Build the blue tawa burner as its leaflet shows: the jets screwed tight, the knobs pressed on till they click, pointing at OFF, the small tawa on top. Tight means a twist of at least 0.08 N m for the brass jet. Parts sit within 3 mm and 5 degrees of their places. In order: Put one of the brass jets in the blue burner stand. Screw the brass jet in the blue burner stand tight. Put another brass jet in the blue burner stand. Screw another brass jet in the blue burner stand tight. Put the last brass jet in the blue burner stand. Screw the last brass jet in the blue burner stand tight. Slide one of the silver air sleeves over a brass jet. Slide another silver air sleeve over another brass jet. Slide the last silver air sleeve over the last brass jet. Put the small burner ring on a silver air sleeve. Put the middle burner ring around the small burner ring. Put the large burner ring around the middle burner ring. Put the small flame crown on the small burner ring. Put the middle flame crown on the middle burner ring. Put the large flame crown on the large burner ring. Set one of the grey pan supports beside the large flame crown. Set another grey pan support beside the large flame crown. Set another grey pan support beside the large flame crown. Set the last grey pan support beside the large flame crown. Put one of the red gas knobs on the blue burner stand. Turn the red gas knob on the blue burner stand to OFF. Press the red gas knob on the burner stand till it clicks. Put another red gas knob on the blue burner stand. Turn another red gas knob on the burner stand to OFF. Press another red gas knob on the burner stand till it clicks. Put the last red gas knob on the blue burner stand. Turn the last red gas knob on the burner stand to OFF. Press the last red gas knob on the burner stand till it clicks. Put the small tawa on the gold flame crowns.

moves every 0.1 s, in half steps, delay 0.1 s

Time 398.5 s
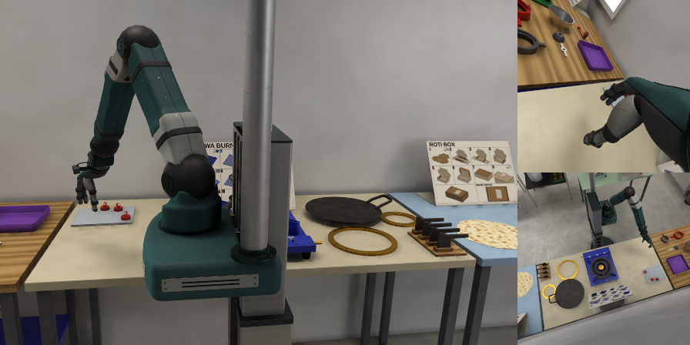C515 R366621586500600500432500573073t515502625i524591626m507591625e427501525

B493500500
B482500499
B471500500
R504498500 B460500500
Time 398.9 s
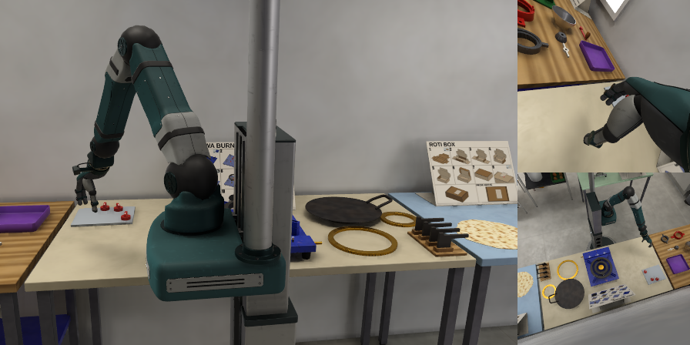C515 R368621586500600500432500573073t515502625i524591626m507591625e430501526

B452500500
B444500500
B439500500
B435500500
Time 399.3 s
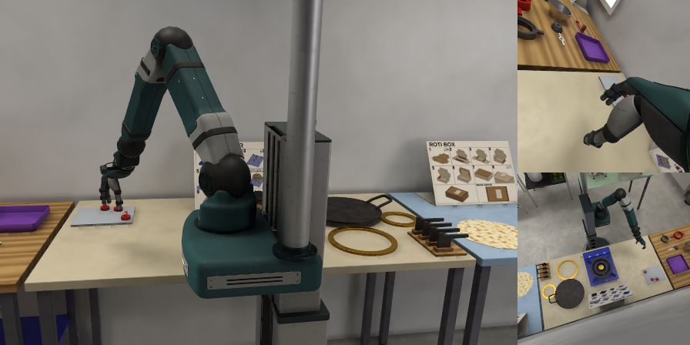C515 R388621589500600500432500573073t515502625i524591626m507591625e450501529

B433500500
B433500500
B435500500
B440500500
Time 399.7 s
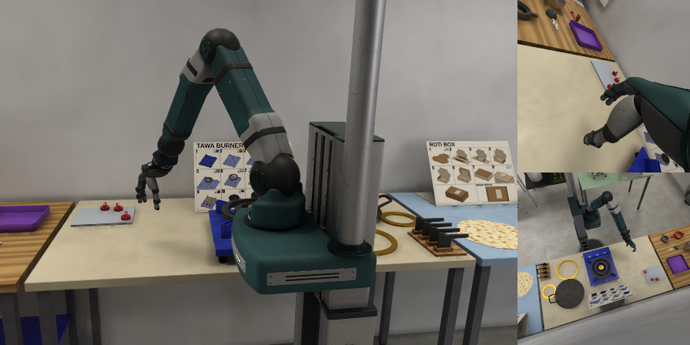C515 R420621595500600500432500573073t515502625i524591626m507591625e485501535

B446500500
B454500500
B462500501
B473500501
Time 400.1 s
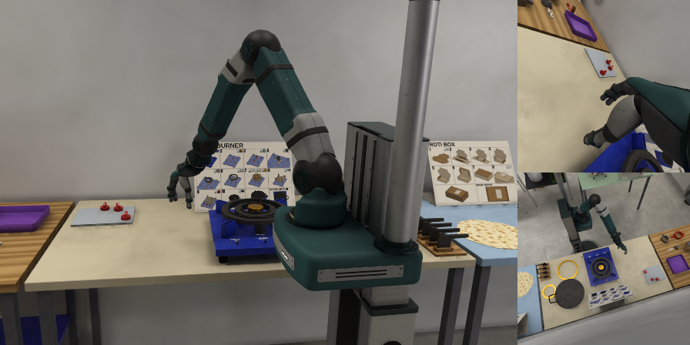C515 R442621599500600500432500573073t515502625i524591626m507591625e505501539

B485500500
B495500498
B501500493
B504500485
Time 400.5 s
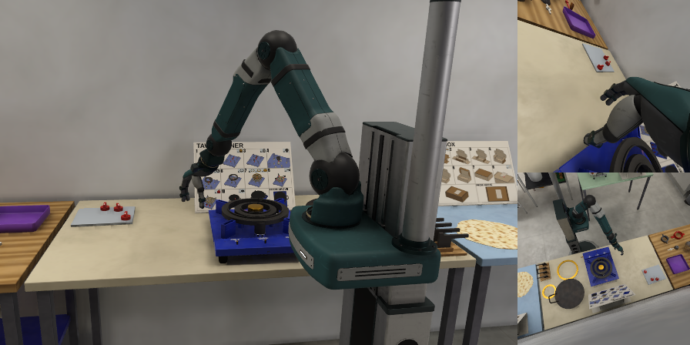C515 R447621600500600500432500573073t515502625i524591626m507591625e509501540

B505500475
B507500466
R502500502 B508500457
B510500450
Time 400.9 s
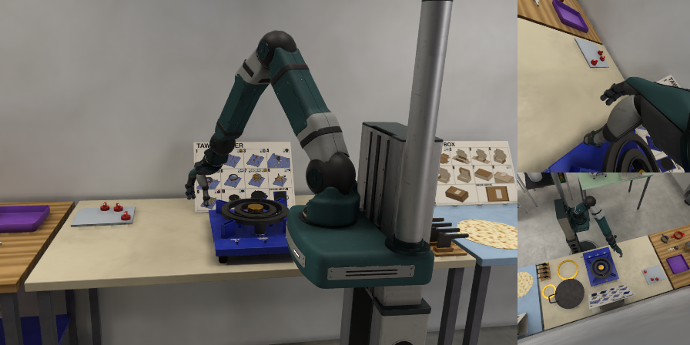C515 R453621609500600500438500578073t515502625i524591626m507591625e510501544

B511499443
B513499436
B513499431
B514499427
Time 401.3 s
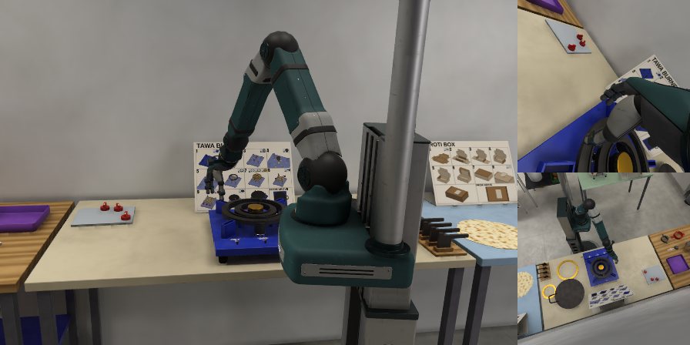C515 R466621623500600500451500587073t515502625i524591626m507591625e511501550

R502500500 B515499422
R502500500500502500500 B516499419
B516499419
R502500500500500500500 B516499418
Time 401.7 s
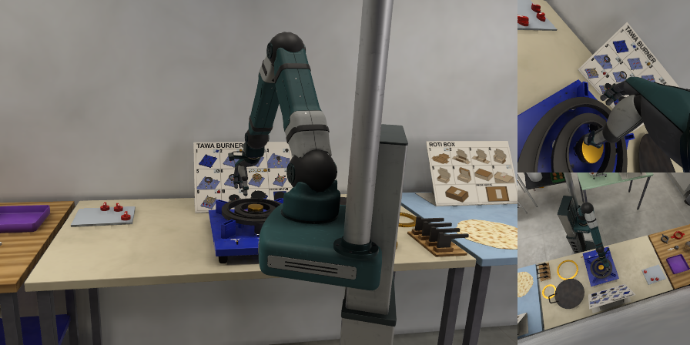C515 R489621640500600500472500596073t515502625i524591626m507591625e516501559

B516499418
B516499419
B515499421
B514499425
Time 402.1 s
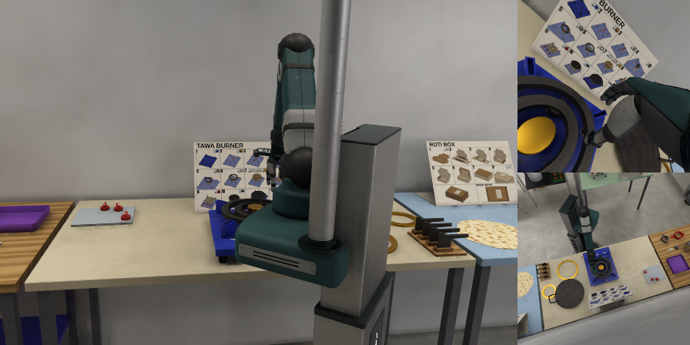C515 R520621654500600500499500600073t515502625i524591626m507591625e526501569

R500500500 B514499429
B513499435
B512499442
B510499449
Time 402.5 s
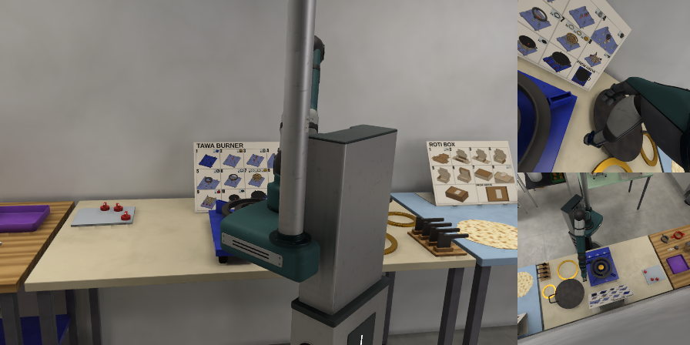C515 R545621658500600500520500598073t515502625i524591626m507591625e533501573

B508499457
R500498500 B507500465
B506500473
R498500500 B504500482
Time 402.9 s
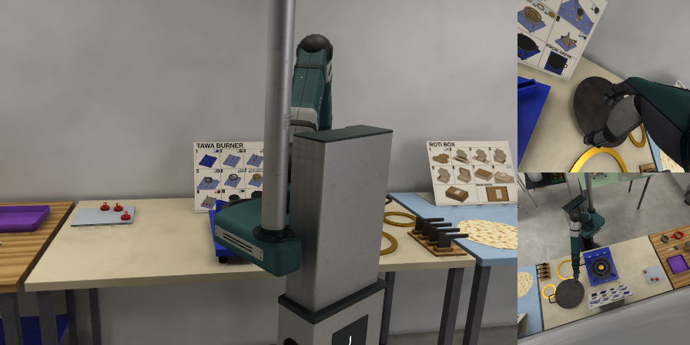C515 R559621658500600500531500595073t515502625i524591626m507591625e537501575

B501500491
R498500500
hold
R500500500
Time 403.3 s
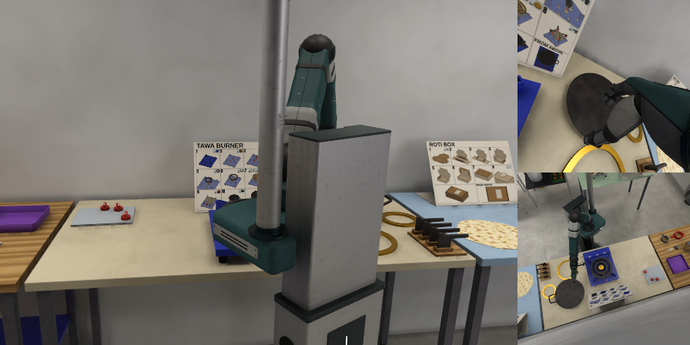C515 R563621658500600500534500594073t515502625i524591626m507591625e538501575

hold
hold
R539508510500506500500
R578516520500514500500
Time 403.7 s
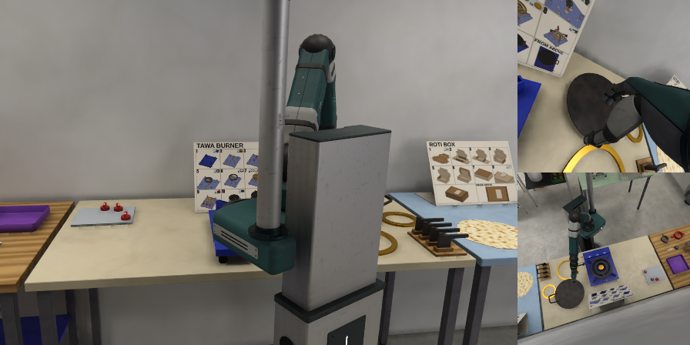C515 R564621658500600500534500594073t515502625i524591626m507591625e540502576

R596518526500516500500
R596518524500514500500
R596516522500514498500
R598516523500514498500
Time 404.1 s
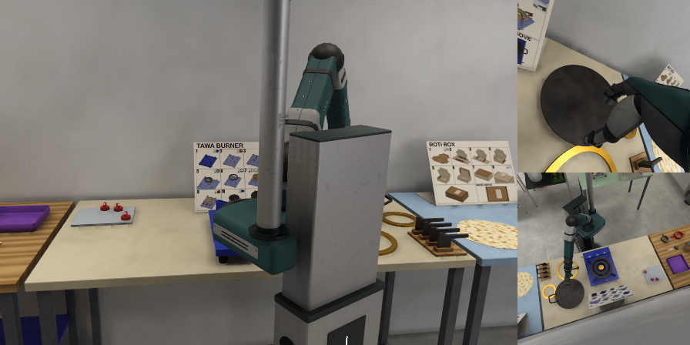C515 R581624663499600500543501590073t515502625i524591626m507591625e546507581

R598518525502514500500
R598518525502514500500
R596518522500512498500
R596518522500510498500
